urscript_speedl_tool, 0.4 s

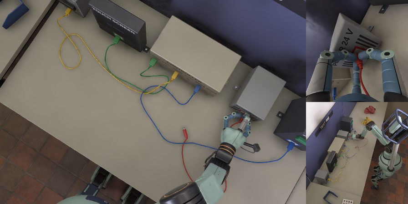R 354 1132 77, 51 32 80, -18 95 -26, 8, tips 0 -10 127, 13 4 130, -12 6 130. Base. Camera 1184, 0 99 11, 100 0 0

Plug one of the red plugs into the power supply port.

speedl(in_tool([0.000, -0.001, -0.001, 0.00, 0.00, 0.00]), a=5)
rq_move(255)
set_thumb([0.000, 0.009, -0.008])
set_index([-0.012, -0.007, -0.015])
set_middle([0.011, -0.008, -0.013])
set_base([0.000, 0.000, 0.000])
